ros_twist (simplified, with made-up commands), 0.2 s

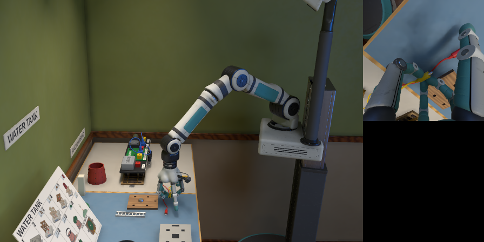R 530 425 30, 0 1 -100, 98 21 0, 10, tips 0 -13 132, 103 -34 137, 8 11 132, -7 11 132, -104 -33 137. Base. Camera 165 1856 902, 21 -92 -33, -97 -23 3

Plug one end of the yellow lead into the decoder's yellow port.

twist: {linear: {x: -0.002, y: -0.005, z: 0.064}, angular: {x: 0.00, y: 0.00, z: 0.00}}
gripper: {position: 0.000}
thumb: {thumb_x: 0.000, thumb_y: 0.000, thumb_z: 0.000}
index: {index_x: -0.017, index_y: 0.006, index_z: 0.010}
middle: {middle_x: 0.000, middle_y: 0.000, middle_z: 0.000}
ring: {ring_x: 0.000, ring_y: 0.000, ring_z: 0.000}
little: {little_x: 0.017, little_y: 0.006, little_z: 0.009}
cmd_vel: {linear: {x: 0.000, y: 0.000}, angular: {z: 0.00}}
